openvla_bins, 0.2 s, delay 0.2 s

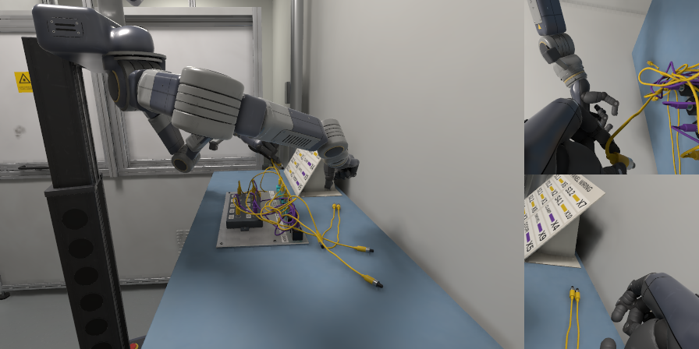R 204 26 827, 4 80 60, 57 -51 65, 10, tips 18 29 107, 18 65 108, 6 43 74, -10 40 66, -22 39 59. L 43 -45 917, 71 64 29, -33 -7 94, 1, tips 15 -36 124, 16 -58 125, 7 -45 63, -10 -42 56, -22 -41 51. Base. Camera 405, -1 -96 -26

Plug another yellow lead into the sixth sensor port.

128 128 128 128 128 128 26 128 128 128 128 128 128 128 128 128 128 128 128 128 128 128 140 141 141 116 103 153 0 128 128 128 128 128 128 128 128 128 128 128 128 128 128 128 128 128 128
